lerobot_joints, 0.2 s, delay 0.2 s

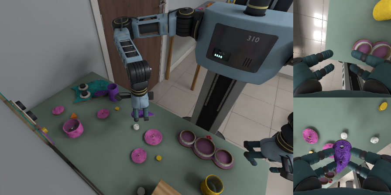R joints 79 59 -86 115 -98 87 14, 430 -215 110, 1 1 -100, -73 -68 -2, 28, tips 19 -22 108, 19 23 109, -19 20 109, -19 -20 109. L joints 98 70 -110 134 -97 79 -13, 348 232 101, 0 0 -100, 23 -97 0, 35, tips 18 26 110, 19 -26 110, -19 -25 110, -19 26 110. Torso joints 669. Base. Camera 729 43 618, -56 -42 -72, -60 80 -1
{"right_j1.pos": 78.9, "right_j2.pos": 58.5, "right_j3.pos": -85.7, "right_j4.pos": 115.0, "right_j5.pos": -97.7, "right_j6.pos": 86.8, "right_j7.pos": 13.6, "right_grip.pos": 25, "right_thumb_x.pos": 18.7, "right_thumb_y.pos": -22.0, "right_thumb_z.pos": 108.2, "right_index_x.pos": 18.6, "right_index_y.pos": 22.6, "right_index_z.pos": 108.6, "right_middle_x.pos": -18.6, "right_middle_y.pos": 19.7, "right_middle_z.pos": 109.4, "right_ring_x.pos": -18.6, "right_ring_y.pos": -19.9, "right_ring_z.pos": 109.2, "left_j1.pos": 98.1, "left_j2.pos": 70.5, "left_j3.pos": -110.3, "left_j4.pos": 133.8, "left_j5.pos": -96.9, "left_j6.pos": 79.0, "left_j7.pos": -13.3, "left_grip.pos": 31, "left_thumb_x.pos": 18.4, "left_thumb_y.pos": 25.7, "left_thumb_z.pos": 110.3, "left_index_x.pos": 18.6, "left_index_y.pos": -25.6, "left_index_z.pos": 109.9, "left_middle_x.pos": -18.6, "left_middle_y.pos": -25.4, "left_middle_z.pos": 110.1, "left_ring_x.pos": -18.6, "left_ring_y.pos": 25.6, "left_ring_z.pos": 109.9, "t1.pos": 668.9, "forward.pos": 0.0, "left.pos": 0.0, "turn_left.pos": 0.0}

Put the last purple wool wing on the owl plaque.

{"right_j1.pos": 76.7, "right_j2.pos": 81.8, "right_j3.pos": -84.1, "right_j4.pos": 116.2, "right_j5.pos": -94.9, "right_j6.pos": 84.3, "right_j7.pos": -18.1, "right_grip.pos": 12, "right_thumb_x.pos": 18.6, "right_thumb_y.pos": -20.7, "right_thumb_z.pos": 107.4, "right_index_x.pos": 18.6, "right_index_y.pos": 20.2, "right_index_z.pos": 107.4, "right_middle_x.pos": -18.6, "right_middle_y.pos": 15.1, "right_middle_z.pos": 106.7, "right_ring_x.pos": -18.6, "right_ring_y.pos": -15.7, "right_ring_z.pos": 106.6, "left_j1.pos": 98.1, "left_j2.pos": 70.4, "left_j3.pos": -110.3, "left_j4.pos": 133.7, "left_j5.pos": -97.0, "left_j6.pos": 79.1, "left_j7.pos": -13.2, "left_grip.pos": 31, "left_thumb_x.pos": 18.4, "left_thumb_y.pos": 25.4, "left_thumb_z.pos": 110.0, "left_index_x.pos": 18.6, "left_index_y.pos": -26.1, "left_index_z.pos": 109.8, "left_middle_x.pos": -18.6, "left_middle_y.pos": -25.7, "left_middle_z.pos": 110.3, "left_ring_x.pos": -18.6, "left_ring_y.pos": 25.3, "left_ring_z.pos": 109.6, "t1.pos": 668.9, "forward.pos": -0.1, "left.pos": 0.1, "turn_left.pos": 0.0}
